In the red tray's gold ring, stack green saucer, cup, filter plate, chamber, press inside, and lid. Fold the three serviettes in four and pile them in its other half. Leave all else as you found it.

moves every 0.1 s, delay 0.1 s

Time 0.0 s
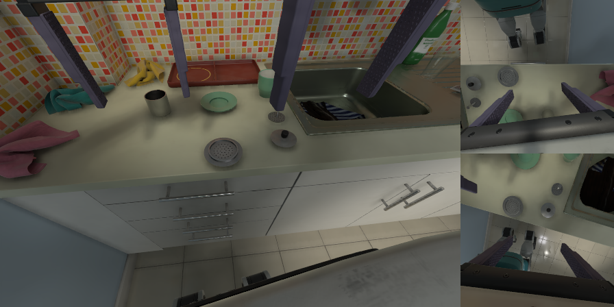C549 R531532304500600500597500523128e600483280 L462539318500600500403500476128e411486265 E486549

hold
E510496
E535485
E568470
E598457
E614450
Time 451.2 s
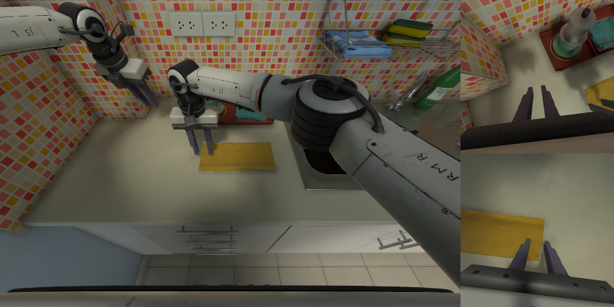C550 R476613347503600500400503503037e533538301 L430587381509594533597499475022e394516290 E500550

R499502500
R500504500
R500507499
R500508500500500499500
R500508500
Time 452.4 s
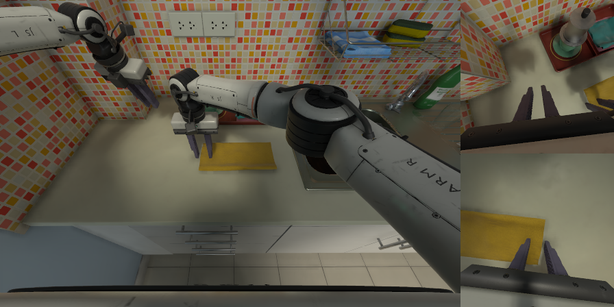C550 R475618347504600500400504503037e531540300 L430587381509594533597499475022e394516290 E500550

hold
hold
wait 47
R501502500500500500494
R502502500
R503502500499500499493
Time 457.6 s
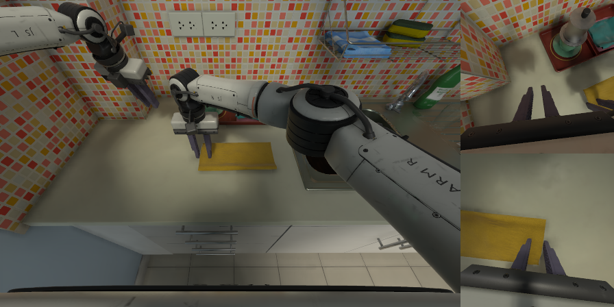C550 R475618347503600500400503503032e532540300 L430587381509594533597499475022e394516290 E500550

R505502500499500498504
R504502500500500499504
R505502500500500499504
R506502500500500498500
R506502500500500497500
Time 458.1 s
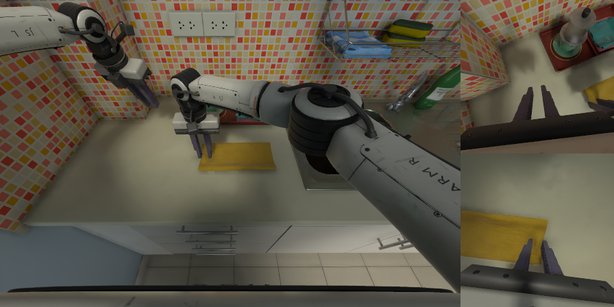C550 R477618346504600500400504503026e532540301 L430587381510594533597499475022e394516290 E500550

R506502500500500497504
R506502500500500497500
R505502501500500497504
R505503501
R502503500500500500504
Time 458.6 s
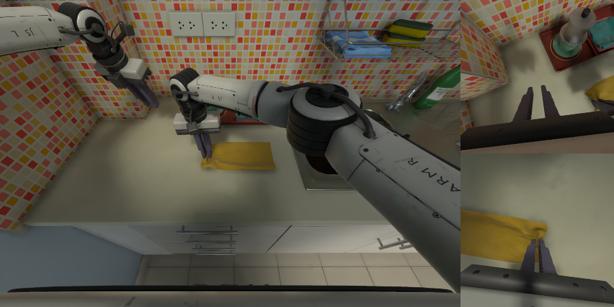C550 R479618347509600500400509503009e531540300 L430587381509594533597499475022e394516290 E500550

R502503500
R500503499499500500504
hold
R500503500500500500504
hold
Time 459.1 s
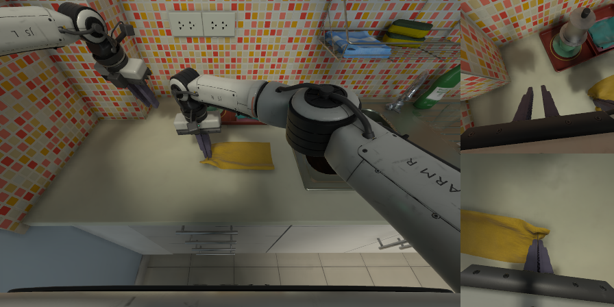C550 R479618347509600500400509503002e531540300 L430587381509594533597499475022e394516290 E500550

hold
R500500500
R501496500500500501500
R503490500500500502500
R505485501500500503500
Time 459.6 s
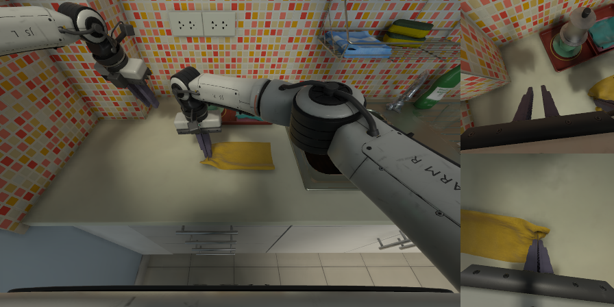C550 R480617346508600500400508503002e533539301 L430587381510594533597499475022e394516290 E500550

R508482501500500504500
R510480500499500505500
R512480500499500506500
R514481501500500507500
R515484500500500508500
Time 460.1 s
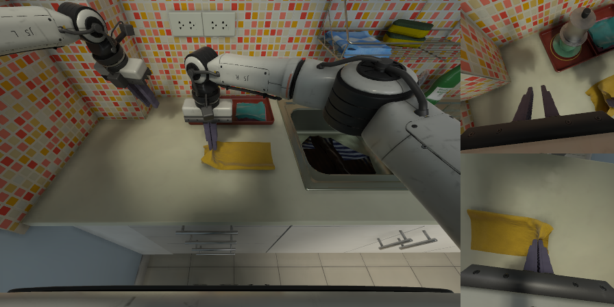C550 R485606347499600500400499503002e546533304 L430587381510594533597499475022e394516290 E500550

R517486500500500508500
R518487500499500509500
R519489500499500509500
R520492500500500509500
R521494500500500509500
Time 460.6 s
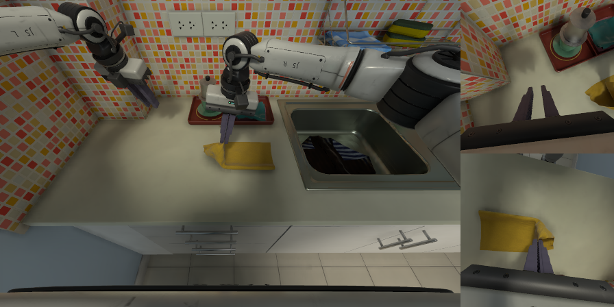C550 R495599347483598501402483503002e567531305 L430587381510594533597499475022e394516290 E500550

R521496500500500509500
R521498500500500509500
R521500500500500510500
R521503500499500510500
R521506500499500510500
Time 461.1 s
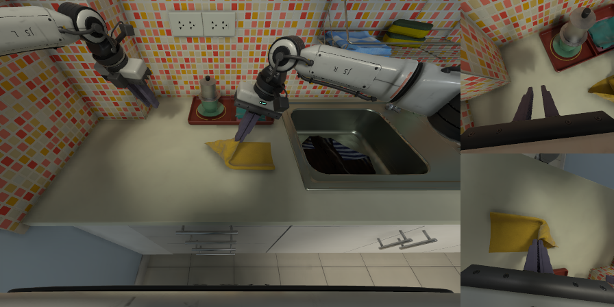C550 R507598347465594502406465503002e587535300 L430587381510594533597499475022e394516290 E500550

R520507500500500510500
R517506500500500509500
R515506500500500508500
R511504500500500506500
R507502500500500503500
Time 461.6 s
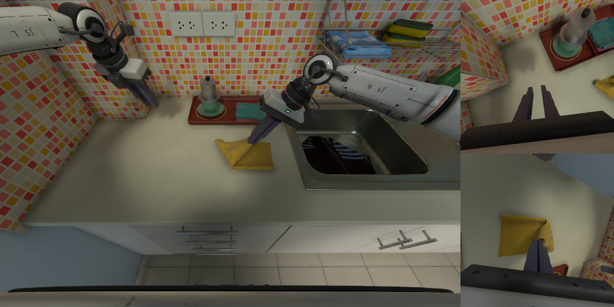C550 R517601347449586501414449503002e602542292 L430587381510594533597499475022e394516290 E500550

R503501500
hold
hold
hold
R498499500
R494498500500500498500
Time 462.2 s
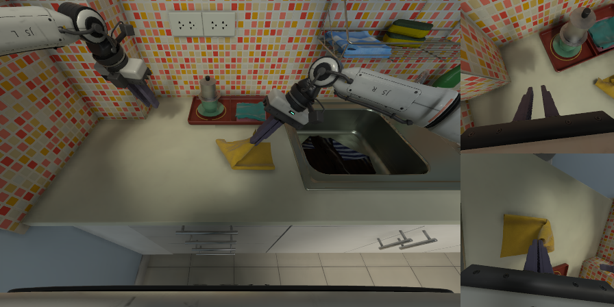C550 R518601347448586501414448503002e603544290 L430587381509594533597499475022e394516290 E500550

R490497500500500495500
R487496499500500493500
R483495500500500492500
R481494500500500491500
R480494500500500490500
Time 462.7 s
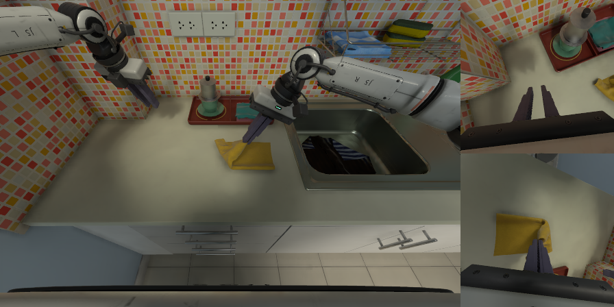C550 R511599347458591501409458503002e596540295 L430587381509594533597499475022e394516290 E500550

R480495499500500490500
R480497499500500490500
R480500499500500489500
R480503500500500489500
R480505500500500490500
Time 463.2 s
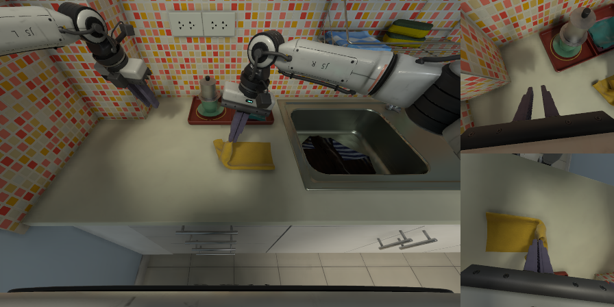C550 R499597346477597500403477503002e578533303 L430587381509594533597499475022e394516290 E500550

R479506499500500490500
R480507499500500490500
R481508499501500490500
R481510500501500491500
R482512500500500492500
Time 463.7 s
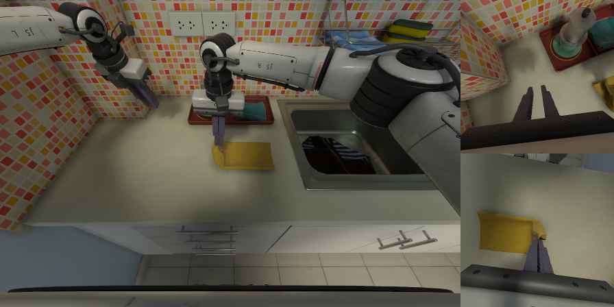C550 R489601346497600500400497503002e556531305 L430587381509594533597499475022e394516290 E500550

R483513500500500492500
R484511500500500493500
R487509500500500494500
R492506500501500496500
R496504499501500498500
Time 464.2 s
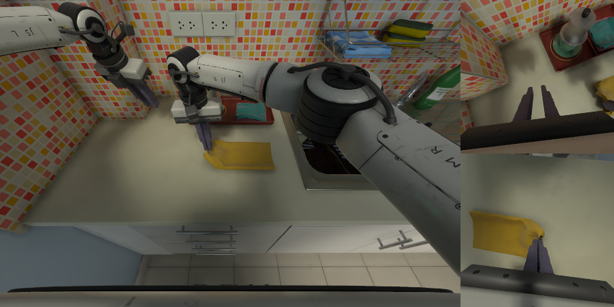C550 R480607346510600499401510503002e534534301 L430587381509594533597499475022e394516290 E500550

R498502500500500499500
hold
hold
hold
hold
hold
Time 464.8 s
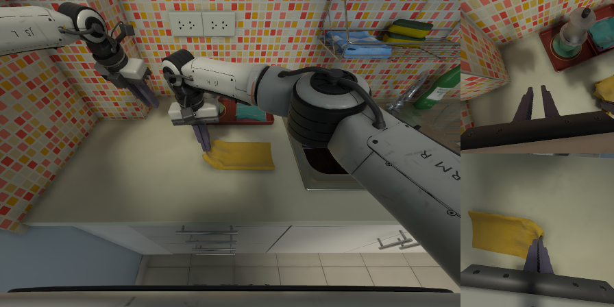C550 R479608346511599499401511503002e530535300 L430587381509594533597499475022e394516290 E500550

hold
hold
R500500500500500500524
hold
hold
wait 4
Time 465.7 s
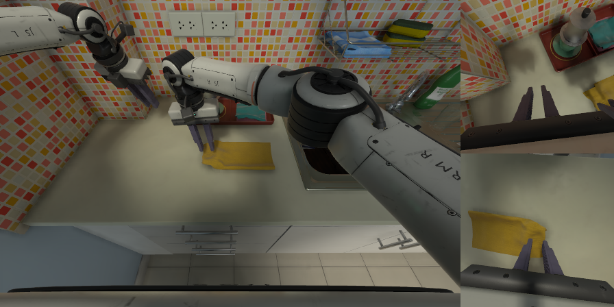C550 R479608346511599499401511503026e531535300 L430587381509594533597499475022e394516290 E500550

hold
R502497499500500501504
R504494497500499502500
R510491496500499503500
R515490494500500504539
R521491493500500504500
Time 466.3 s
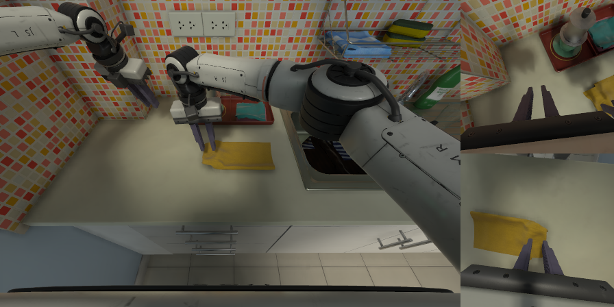C550 R482606345509600500400509502026e537533302 L430587381510594533597499475022e394516290 E500550

R526494492500500504500
R529499491499500503500
R529502491499500502500
R526505492499500502500
R522506493
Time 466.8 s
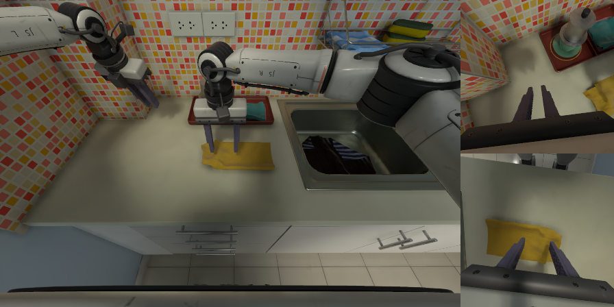C550 R495603340502600500400502502065e560530305 L430587381510594533597499475022e394516290 E500550

R516505495500500501500
R510503497
R505502498
hold
R500500500
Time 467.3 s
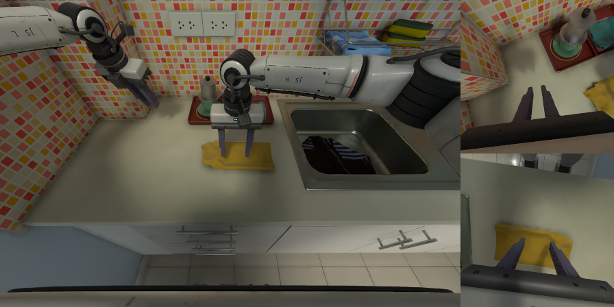C550 R503606338500600501400500502065e570531304 L430587381510594533597499475022e394516290 E500550

hold
hold
R500504500500500500493
R500509500
R501515500
R501518500
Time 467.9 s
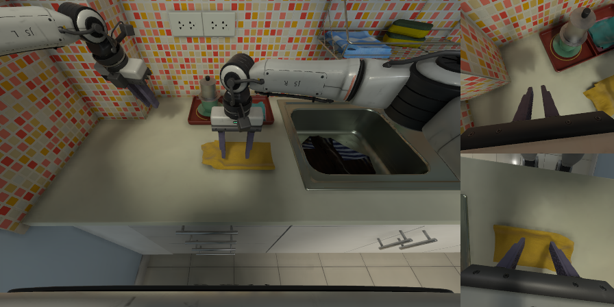C550 R503608338500600500400500502065e570532304 L430587381509594533597499475022e394516290 E500550

R500517500
R500515499
R500512500
R500509500
R500506500
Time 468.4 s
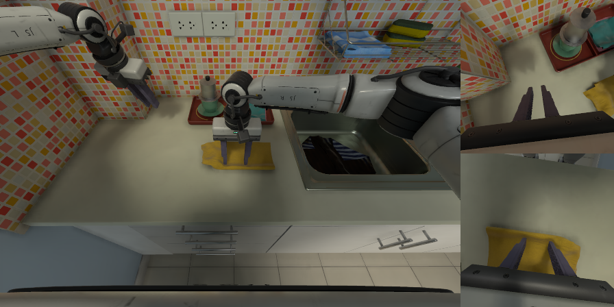C550 R504617338500600500400500502058e570536304 L430587381509594533597499475022e394516290 E500550

R500504500500500500497
hold
hold
hold
R500501500500500500494
hold
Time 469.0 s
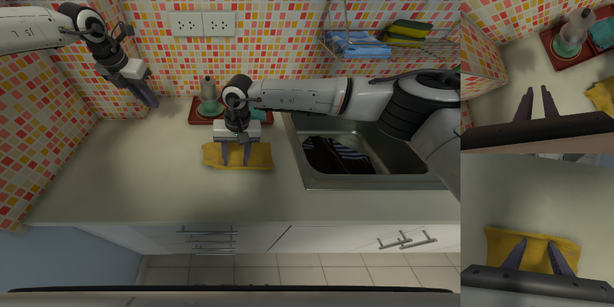C550 R503618338500600500400500502055e570537304 L430587381509594533597499475022e394516290 E500550

hold
hold
R500501500500500500493
hold
hold
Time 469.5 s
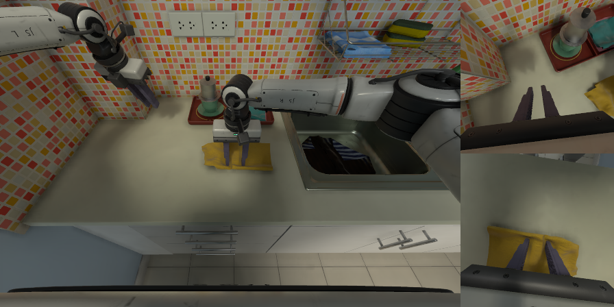C550 R503618338500600500400500502042e570537304 L430587381509594533597499475022e394516290 E500550

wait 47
R500501500500500500493
hold
hold
R500501500500500500504
hold
hold
R500501500500500500497
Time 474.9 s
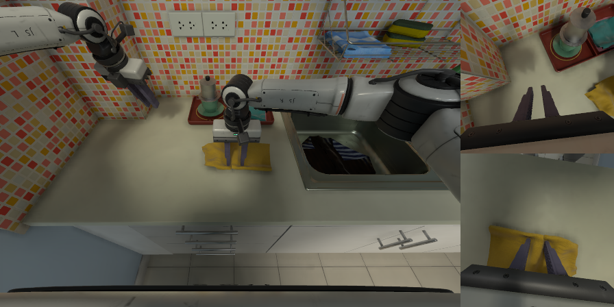C550 R503618338500600500400500502036e570537304 L430587381509594533597499475022e394516290 E500550

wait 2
R501501500500500499509
hold
R500501500
R500501500500500500495
hold
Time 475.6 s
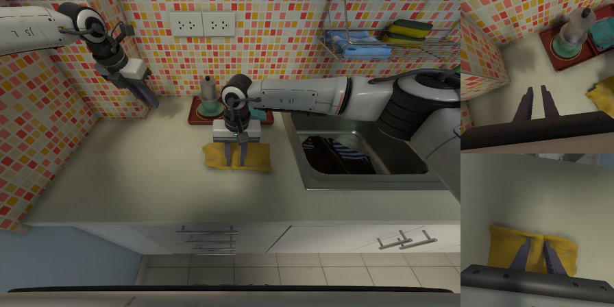C550 R503618338500600500400500502035e569537304 L430587381509594533597499475022e394516290 E500550

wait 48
R500501500500500500493
hold
hold
R500501500500500500504
hold
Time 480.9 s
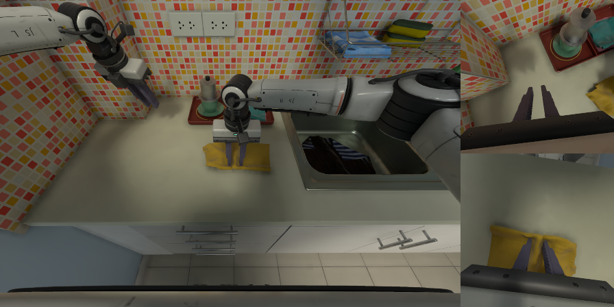C550 R503618338500600500400500502022e570537304 L430587381509594533597499475022e394516290 E500550

hold
R501501500500500500497
hold
R500501500
R500501500500500500509
R500501500500500500494
hold
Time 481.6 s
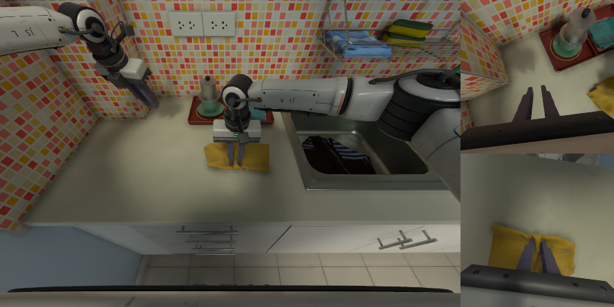C550 R503618338500600500400500502019e570537304 L430587381509594533597499475022e394516290 E500550

hold
hold
R500501500500500500495
hold
R501501500500500500497
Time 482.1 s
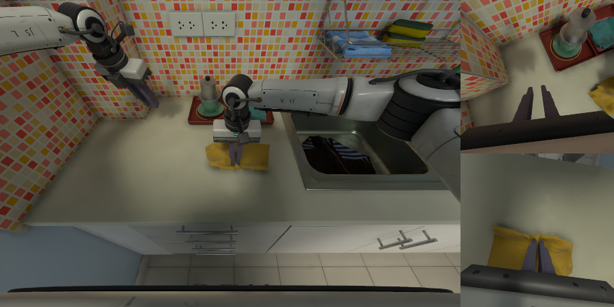C550 R503618338500600500400500502007e570537304 L430587381509594533597499475022e394516290 E500550

hold
R500501500500500499497
hold
hold
R500501500500500500504
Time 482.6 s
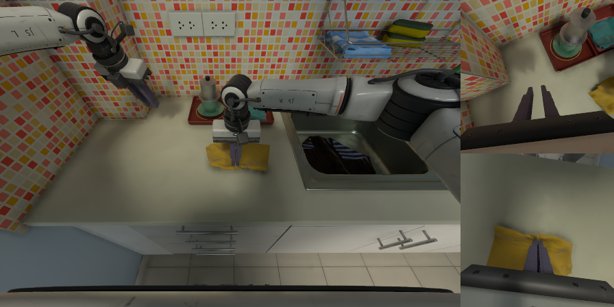C550 R503618338501600500400501502002e569537305 L430587381509594533597499475022e394516290 E500550

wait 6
R500498500
R500495500
R500489500
R500485500
R500484500
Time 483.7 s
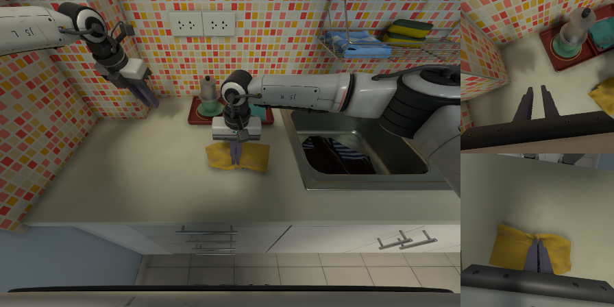C550 R503614338500600501400500502002e570536304 L430587381509594533597499475022e394516290 E500550

R500485500
R500488500
R500492500
hold
hold
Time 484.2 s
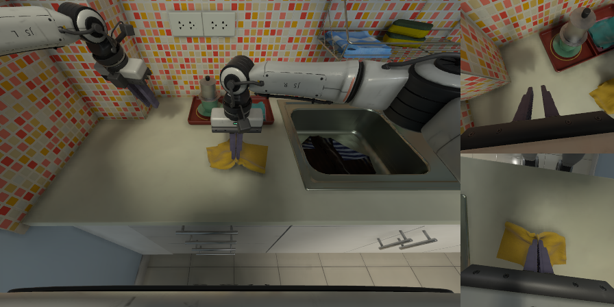C550 R503608338501600500400500502002e570532304 L430587381509594533597499475022e394516290 E500550

hold
R500499500
R501497500499500500500
R501493500
R501488501498500500500
R501483501496500500500
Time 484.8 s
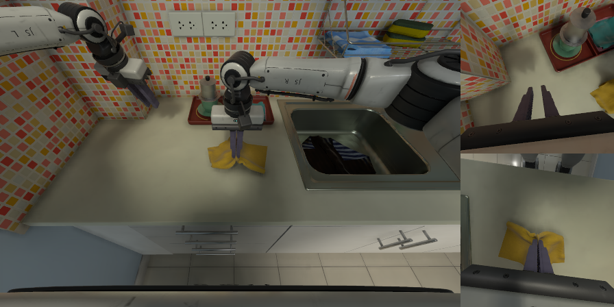C550 R504606338500600499400500502002e570532304 L430587381509594533597499475022e394516290 E500550

R501479500495500500500
R502476500495500500500
R503474500494500500500
R503474500492500500500
R504474500492500500500
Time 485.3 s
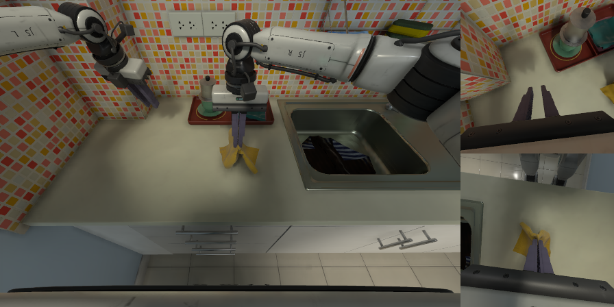C550 R505593338500599489400500502002e568527304 L430587381509594533597499475022e394516290 E500550

R505475500492500500500
R505478500492500500500
R504481500493500500500
R502486500495500500500
R501492500497500500500
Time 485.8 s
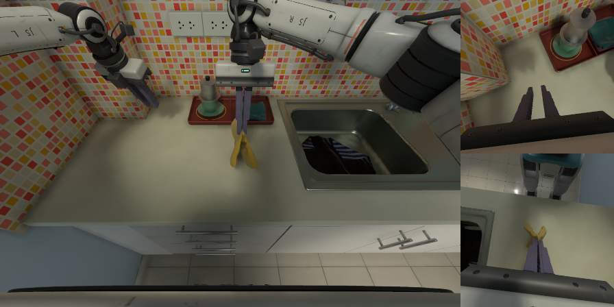C550 R507581338499597474400500502002e563523304 L430587381509594533597499475022e394516290 E500550

R501496500
hold
hold
hold
hold
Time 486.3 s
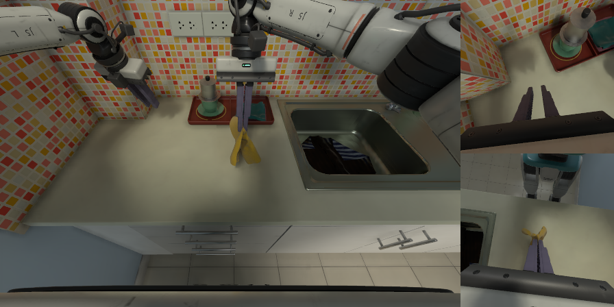C550 R507579338499596473400500502002e561523304 L430587381509594533597499475022e394516290 E500550

hold
hold
hold
hold
R500500501500498500500
R501500502501496500500
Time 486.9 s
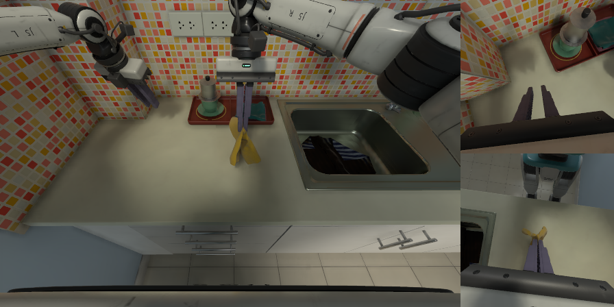C550 R508579338500596473400500502002e561523304 L430587381509594533597499475022e394516290 E500550

R502499504502493500500
R502499506503489500500
R503498507503486500500
R503498508504485500500
R503498508504484500500
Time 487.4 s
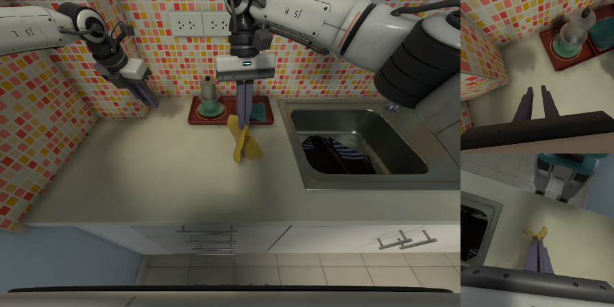C550 R509579341504597477402500482002e559522304 L430587381509594533597499475022e394516290 E500550

R503498508504483499500
R503498508504484500500
R503498509504484500500
R504498509504484500500
R503498508504484500500
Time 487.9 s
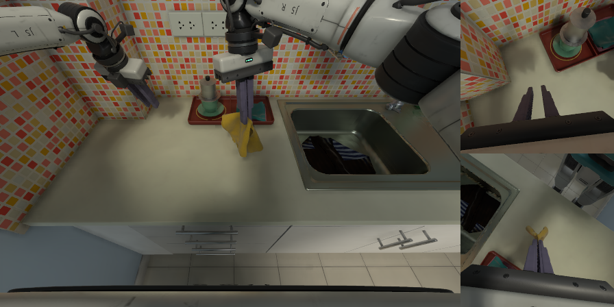C550 R511578346511599487412503453002e558520304 L430587381509594533597499475022e394516290 E500550

R503498509504484500500
R502498509504484500500
R503498508504484500500
R503498508504484500500
R503499509504484500500
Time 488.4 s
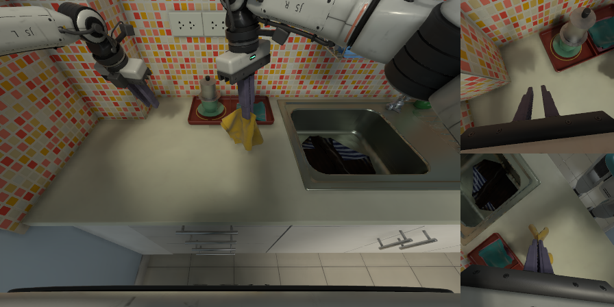C550 R512576350513599499431508428002e560518303 L430587381510594533597499475022e394516290 E500550

R504500509503484501500
R504500509503483501500
R505500509503483501500
R504500509503484501500
R504501509503484501500
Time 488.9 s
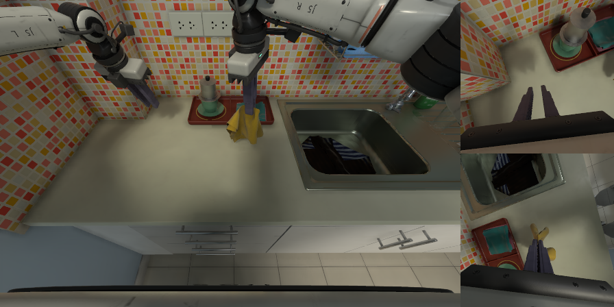C550 R514576355510599509457512411002e565518303 L430587381510594533597499475022e394516290 E500550

R504501508503484501500
R505501508504484501500
R504501509504484501500
R504501509503484501500
R504501508503484501500
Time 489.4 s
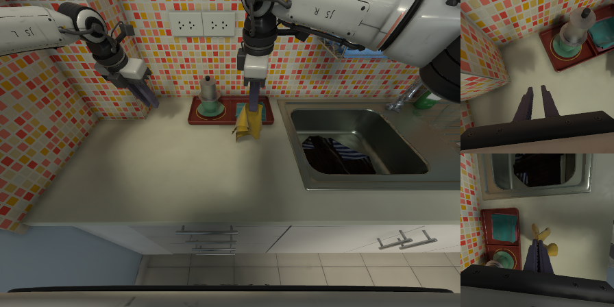C550 R517577360505598518486518403002e572519302 L430587381510594533597499475022e394516290 E500550

R504500508503484501500
R504501508503484501500
R504502507503485501500
R504506504503488501500
R504510500503491501500e514504497
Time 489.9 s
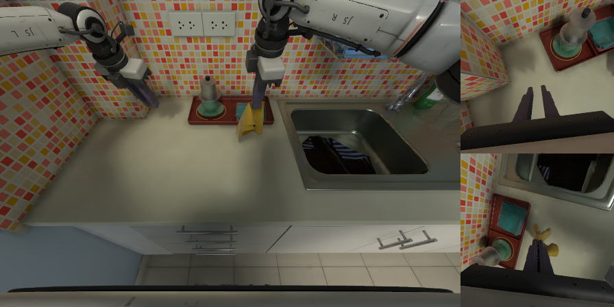C550 R519578364497597524514524404002e578521301 L430587381510594533597499475022e394516290 E500550

R504514496504494501500e516504496
R504517492504497501500
R504519489504499501500
R505518488505500501500
R505517486505500501500
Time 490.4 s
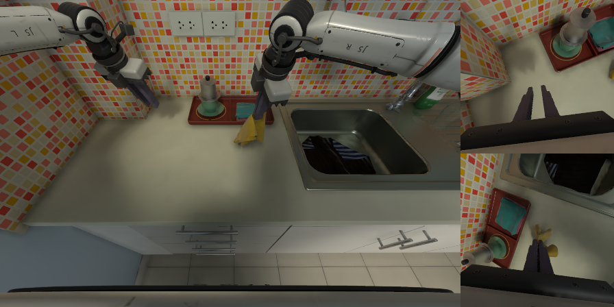C550 R521586360493595531521532408002e588524299 L430587381510594533597499475022e394516290 E500550

R504517485505500501500
R504517485506500502500
R505516485506500502500
R505515484506500501500
R504515484506500501500
